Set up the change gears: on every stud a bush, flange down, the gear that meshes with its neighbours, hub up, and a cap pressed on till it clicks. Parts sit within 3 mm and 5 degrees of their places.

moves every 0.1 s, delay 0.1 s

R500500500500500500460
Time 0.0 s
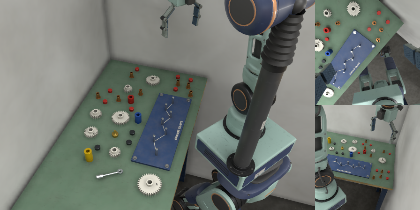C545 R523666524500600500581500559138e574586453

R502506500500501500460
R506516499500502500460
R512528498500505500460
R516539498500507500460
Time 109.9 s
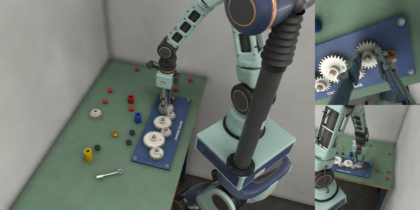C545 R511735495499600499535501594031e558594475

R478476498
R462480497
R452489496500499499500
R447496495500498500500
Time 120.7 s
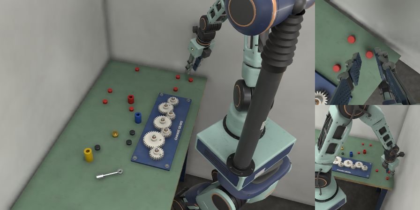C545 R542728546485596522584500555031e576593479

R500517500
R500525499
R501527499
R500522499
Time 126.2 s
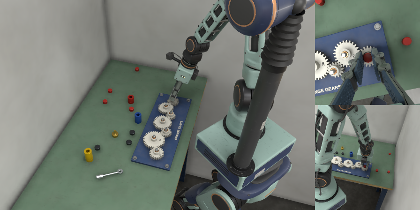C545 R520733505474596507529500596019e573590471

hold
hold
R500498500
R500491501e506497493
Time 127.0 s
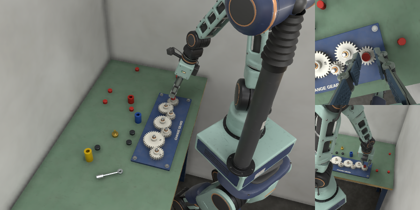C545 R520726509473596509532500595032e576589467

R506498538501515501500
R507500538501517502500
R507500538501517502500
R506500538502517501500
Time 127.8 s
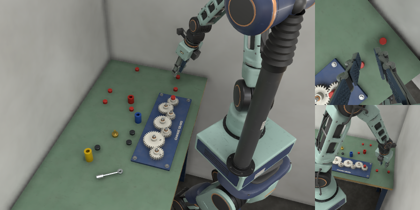C545 R526726543477595523572501569032e573593480

R504504522502513501500
R502505513501509500500
R501505506
R500503502501501500500
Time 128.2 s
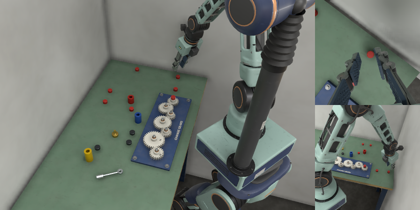C545 R527728551480594527583501556032e569595482

hold
hold
hold
R500508500
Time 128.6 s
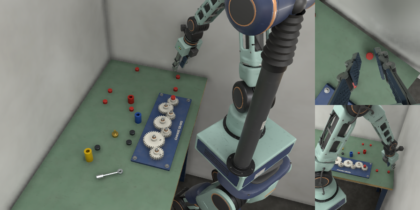C545 R527728551481594528583501556032e569595483

R500517500
R500525500500501500500
R500527500
R500521500
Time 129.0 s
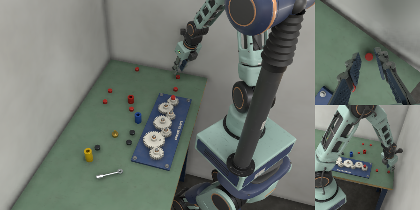C545 R527736551481594528584501555032e565599490

R500513500
R500506500
hold
hold
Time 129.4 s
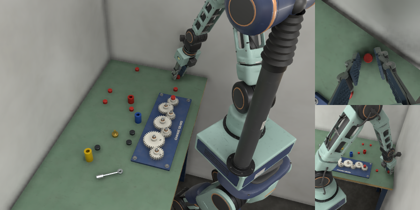C545 R527741551481594528584501555032e564601492

R500500499500500500468
hold
R500500500
hold
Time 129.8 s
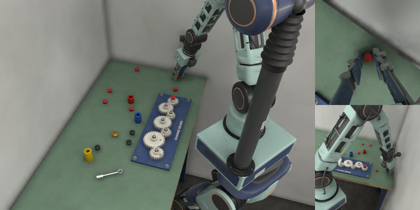C545 R527742551481594528584501555020e564601492

hold
hold
R500489500
R499476497
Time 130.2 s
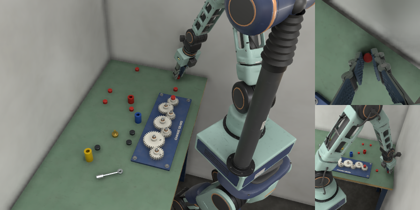C545 R527741551481594528584501555019e564601492

R497467485499502500500
R493465473499505500500
R489472461500508499500
R487483453500510499500
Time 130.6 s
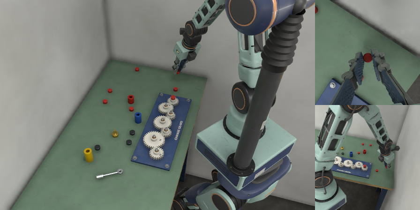C545 R524726540483594529587501549019e565592473

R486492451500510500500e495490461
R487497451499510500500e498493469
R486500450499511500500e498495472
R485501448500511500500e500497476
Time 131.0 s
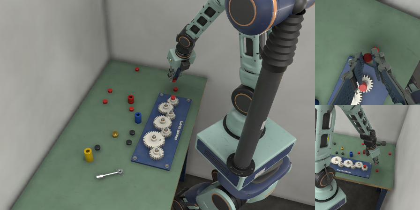C545 R520724522487594531593500537019e563589461

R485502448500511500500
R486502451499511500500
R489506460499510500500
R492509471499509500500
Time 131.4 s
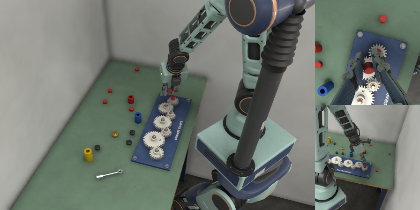C545 R513725500493594534598499522017e563587452

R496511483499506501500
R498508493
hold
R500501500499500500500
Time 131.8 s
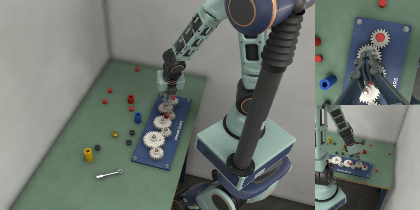C545 R512728494495594534599500515000e559588451

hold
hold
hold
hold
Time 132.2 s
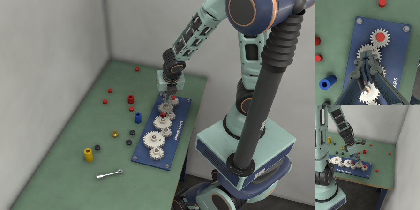C545 R512728494495594533599500515000e558588451

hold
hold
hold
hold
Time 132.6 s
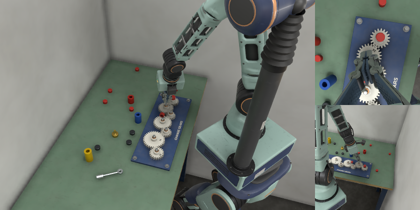C545 R512728494495594533599500515000e558588451

R500497500500500500532
R500493500
R500491499
R500492499499501500500
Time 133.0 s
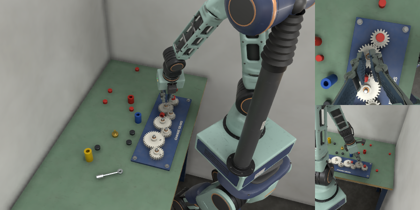C545 R512726494495594533599500515018e560588450

R499493498495503499500
R498494497491504498500
R497496496488506499500
R497497495486508499500
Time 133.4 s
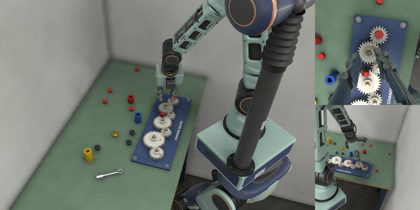C545 R511723493498598522600500508032e563587451

R497498495484508499500
R497499495483508500500
R497499495483509500500
R498500494484509501500
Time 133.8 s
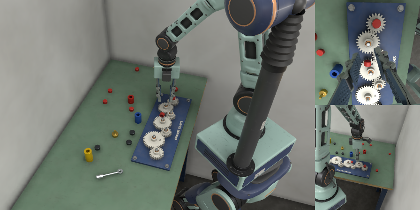C545 R510722490500600498600500495032e559589457

R498500494484508502500
R498500495484508502500
R498501495484508502500
R498502495484508502500
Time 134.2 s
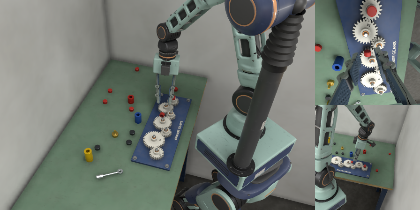C545 R509722488496596474599500483032e555591464

R499501494484509503500
R499501494484509504500
R499501494485508504500
R499502494486507504500
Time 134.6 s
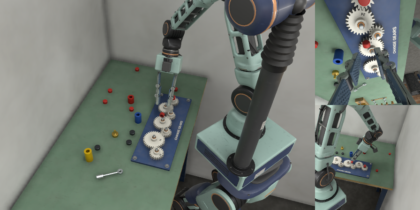C545 R508723485486587453595499470032e553595473

R499501494490506504500
R499500495494504503500
R500500496497502501500
hold
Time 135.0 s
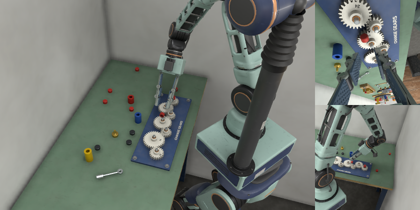C545 R508723483479581445593500464032e552596478

hold
hold
R499509499498499501494
R498517499496499502500
R499522500496499501500
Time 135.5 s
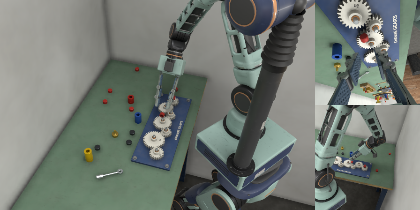C545 R508726483479579443594500465028e550599482

R500522500
R500517499
R500511500
R500505500
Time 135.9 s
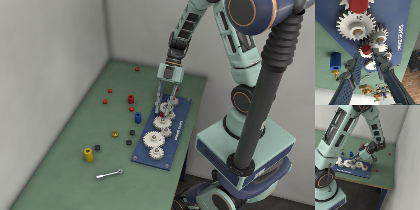C545 R507733483479578441594499465026e547603487

R500502500
hold
R500500500500500500474
hold
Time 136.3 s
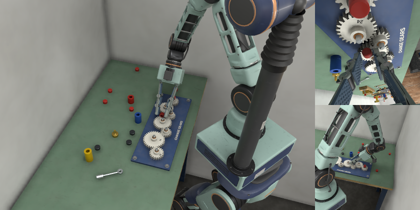C545 R507735483479578441594499465024e546604488

hold
hold
hold
hold
R500491501
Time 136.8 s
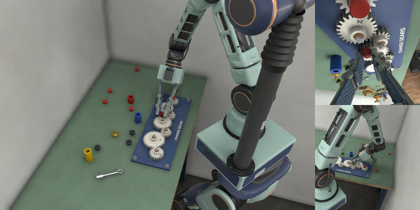C545 R507735483479578441594499465019e546604488

R499483503
R495483510504500499500
R490488518508500498500
R488493522512500496500
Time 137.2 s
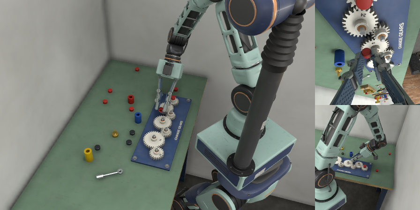C545 R505728487480581446594500465019e548600482

R487497523516500494500
R487498522518500493500
R487498522519501493500
R487499522519501494500
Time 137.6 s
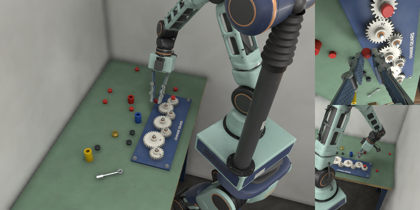C545 R500727496487593465594499465019e547598476

R487501522518500494500
R486501523518500494500
R486502523519500493500
R487504522519500493500
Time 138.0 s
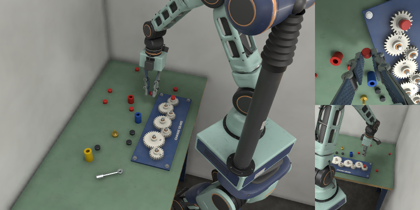C545 R494728507498600494594500465019e541597467

R487507521519500493500
R488511521518500494500
R488513520518500494500
R491516516515500495500
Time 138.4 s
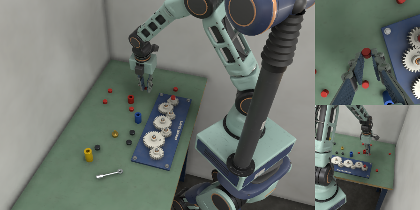C545 R489732516508598521593500465019e529602459

R494517511512500496500
R498515506
R499510502
R501505500500500500500
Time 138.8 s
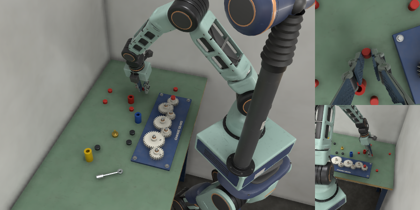C545 R487738519512594531593500464019e522607455

R501502500
hold
hold
hold
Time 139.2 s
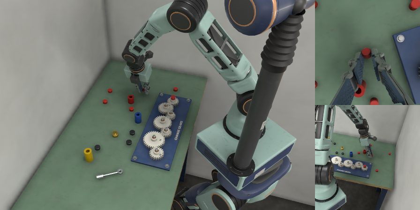C545 R487739519511594531593500464019e521608455

R500501499
R500504500
R500506500501500499500
R500506500
R500505500500500500500
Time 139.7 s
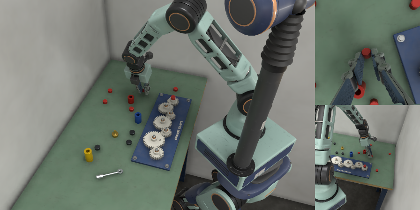C545 R487740519512594531593500464019e520609455

R500505500
R500504500
hold
R500501500
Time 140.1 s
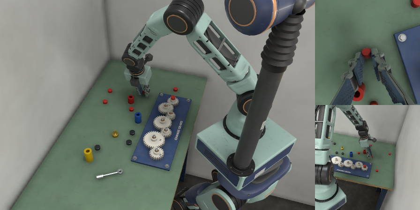C545 R487742519512594531593500464019e518610455

hold
R500500500500500500510
R500500500500500500509
hold
hold
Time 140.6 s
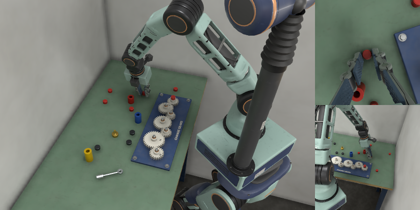C545 R487742519512594531593500464028e518610455

hold
R500497500
R500491500
R500483500
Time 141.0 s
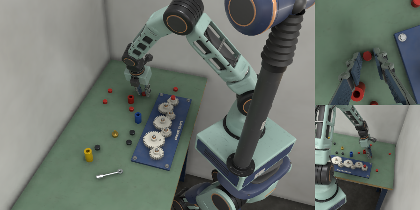C545 R487741519512594531593500464028e519609455

R500477500500500500504
R500479500498500500500
R500485501496499501500
R501489502492498503500
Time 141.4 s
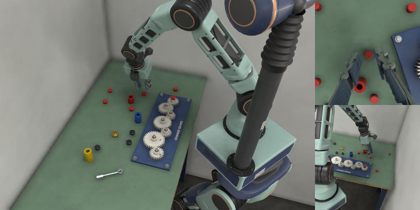C545 R487733519511595530594500465032e525604456

R501490502487497504500
R501490505484497505500
R501491506484497505500
R501495505486497505500
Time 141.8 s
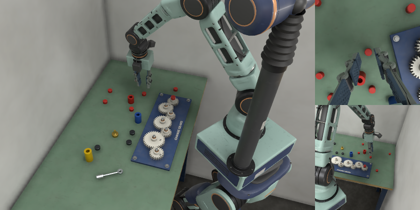C545 R487728521504599512595500469032e533602467

R501501503490498503500
R500504502495499502500
hold
hold
